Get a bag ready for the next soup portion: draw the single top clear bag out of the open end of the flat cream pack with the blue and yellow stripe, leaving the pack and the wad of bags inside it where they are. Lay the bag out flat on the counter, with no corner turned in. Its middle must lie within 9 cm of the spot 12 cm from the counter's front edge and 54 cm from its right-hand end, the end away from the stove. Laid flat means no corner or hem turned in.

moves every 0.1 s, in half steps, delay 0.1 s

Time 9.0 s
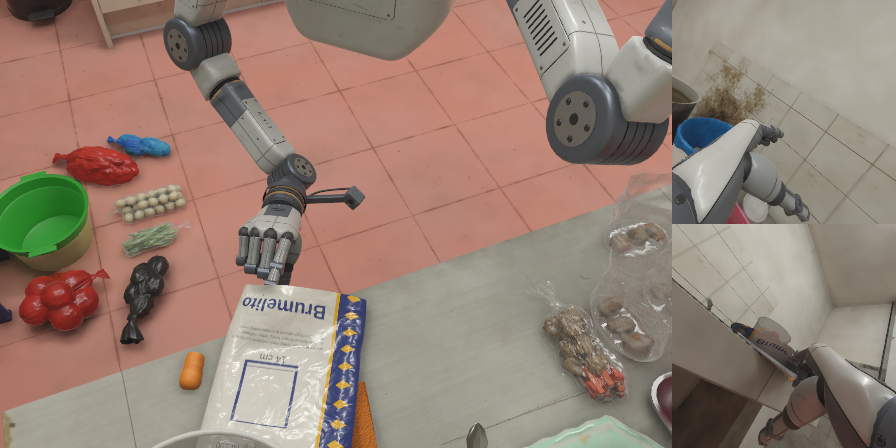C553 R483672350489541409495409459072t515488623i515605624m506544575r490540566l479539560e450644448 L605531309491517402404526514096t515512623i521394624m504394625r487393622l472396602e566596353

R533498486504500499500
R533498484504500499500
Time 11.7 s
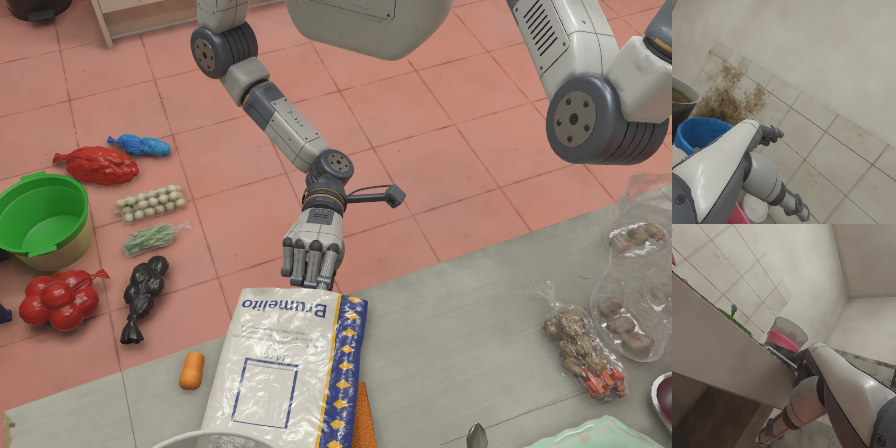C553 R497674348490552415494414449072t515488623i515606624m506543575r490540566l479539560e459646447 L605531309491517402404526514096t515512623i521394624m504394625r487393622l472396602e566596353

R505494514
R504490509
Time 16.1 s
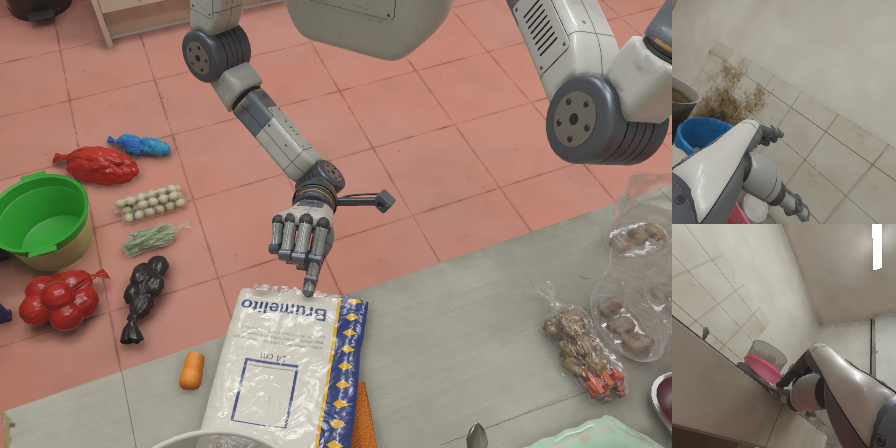C553 R494662348488524404497403476000t515538626i517552626m507543574r490540566l479539560e457645443 L605531309491517402404526514096t515512623i521394624m504394625r487393622l472396602e566596353

Rt501512496i501490497m500500498r500500499l500500499
Rt502517495i502486495m500500497r500500497l500500497
Rt502518494i502486494m500500497
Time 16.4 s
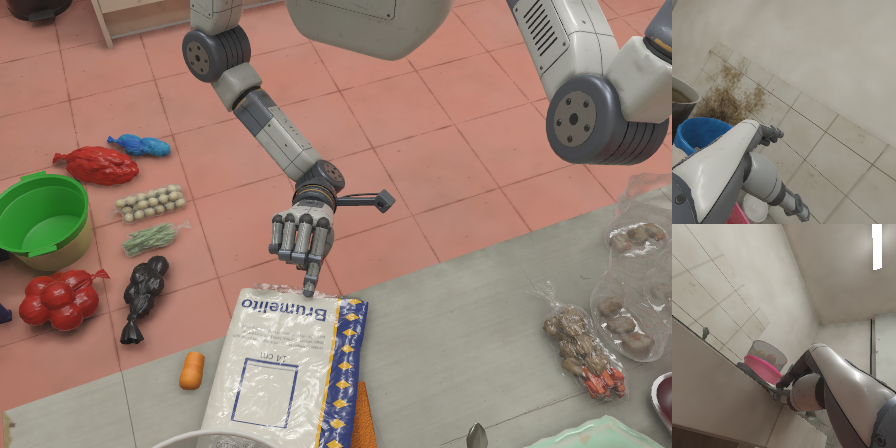C553 R494662348488524404497403476000t514538626i517551626m507544573r490540565l479539559e457645443 L605531309491517402404526514096t515512623i521394624m504394625r487393622l472396602e566596353

Rm500500497r500500497l501500497
Rm500500497r500500497l501501497
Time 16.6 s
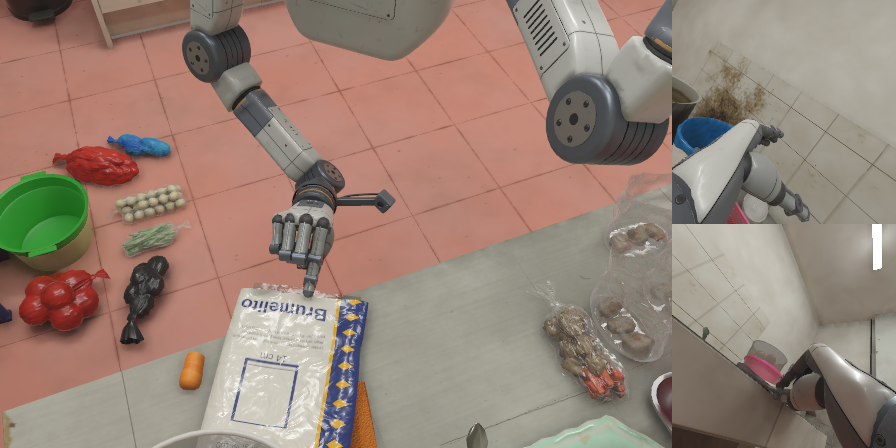C553 R494662348488524404497403476000t514540626i516552626m507544571r490540563l479539557e457645443 L605531309491517402404526514096t515512623i521394624m504394625r487393622l472396602e566596353

Ri503484494m500500497
Rm500500497r500500497l500500498
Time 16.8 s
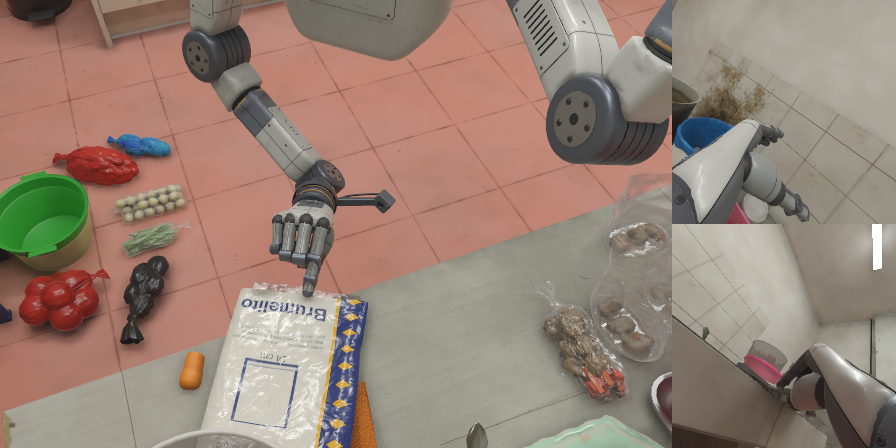C553 R494662348488524404497403476000t514540625i516553626m507544570r491540562l479539556e457645443 L605531309491517402404526514096t515512623i521394624m504394625r487393622l472396602e566596353

Rm500500497l500500498
Rm500500497r499501497l500500498
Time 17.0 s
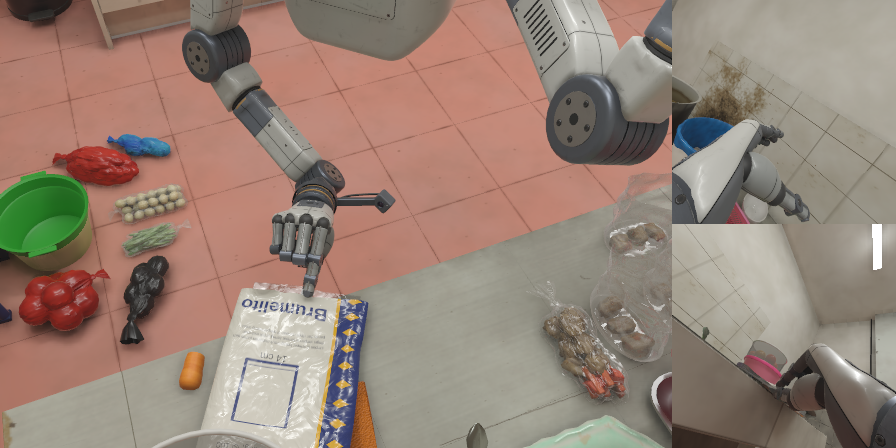C553 R494662348488524404497403476000t515540625i517552626m507544568r491540560l479540554e457645443 L605531309491517402404526514096t515512623i521394624m504394625r487393622l472396602e566596353

R500498506m500500497l500501498
R502496523
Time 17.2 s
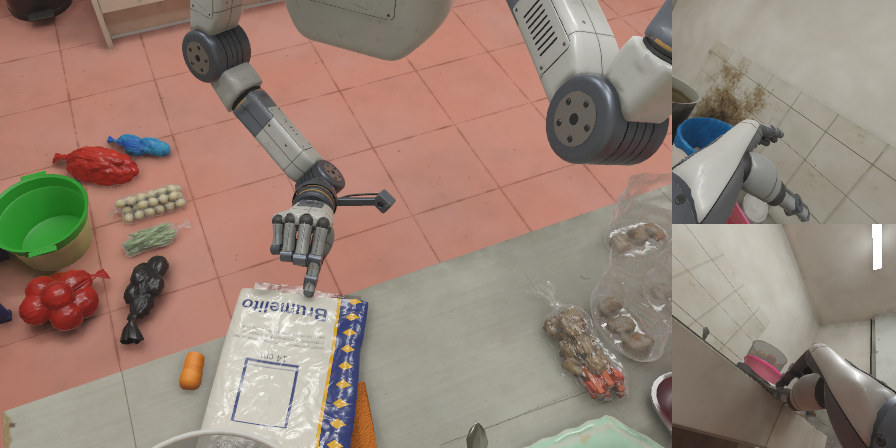C553 R494662348488524404497403476000t515540625i518552626m507544566r490540559l479540553e457645443 L605531309491517402404526514096t515512623i521394624m504394625r487393622l472396602e566596353

R505494541502500501500m500501498r500501499l500501499
R506492554r500501499l500501499
